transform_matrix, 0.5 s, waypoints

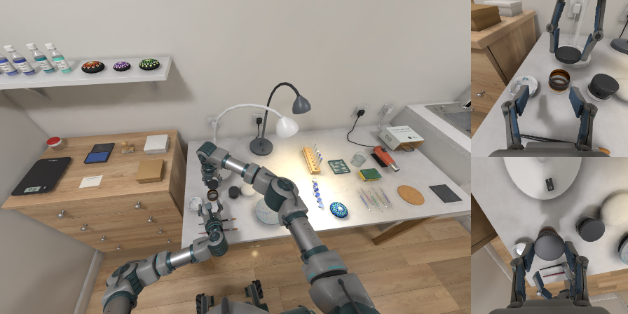R 613 -5 112, -1 0 -100, -31 -95 1, 54. L 523 26 74, 92 8 -39, 9 -100 0, 72. Camera 118 -14 847, 65 -13 -75, -20 -98 0
right matrix: 0.950 -0.312 -0.007 0.613 -0.312 -0.950 -0.004 -0.005 -0.005 0.006 -1.000 0.112; gripper: 0.054
left matrix: 0.385 0.089 0.918 0.523 0.031 -0.996 0.083 0.026 0.922 -0.003 -0.387 0.074; gripper: 0.072

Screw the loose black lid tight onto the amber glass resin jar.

right matrix: 0.950 -0.313 0.005 0.624 -0.313 -0.950 -0.007 -0.006 0.006 0.005 -1.000 0.111; gripper: 0.041
left matrix: 0.367 0.239 0.899 0.540 0.087 -0.971 0.223 -0.013 0.926 -0.003 -0.377 0.043
